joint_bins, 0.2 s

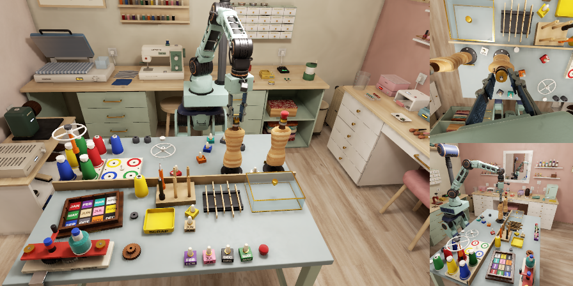R joints -26 30 -21 76 11 76 167, 569 118 1157, 0 0 -100, 31 -95 0, 37. Torso joints 420. Base. Camera 1508 -73 1683, -82 9 -57, 9 100 3

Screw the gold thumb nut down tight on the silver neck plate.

132 127 134 129 125 127 99 68 128 128 128 128
